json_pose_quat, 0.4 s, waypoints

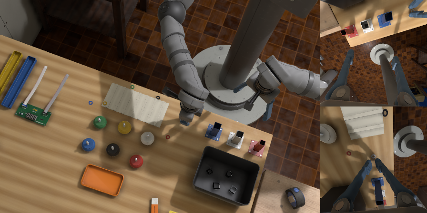R 612 -10 36, -1 0 -100, -98 -22 1, 11. L 471 158 150, 0 0 -100, -24 -97 0, 124. Camera 1110 132 1492, -31 -16 -94, -55 83 4
{"right": {"position": [0.612, -0.010, 0.036], "rotation": [0.004, 0.780, -0.625, -0.006], "gripper": 0.011}, "left": {"position": [0.471, 0.158, 0.150], "rotation": [0.000, 0.993, -0.118, 0.000], "gripper": 0.124}}

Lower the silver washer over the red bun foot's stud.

{"right": {"position": [0.614, -0.018, 0.031], "rotation": [0.002, 0.780, -0.625, -0.005]}}
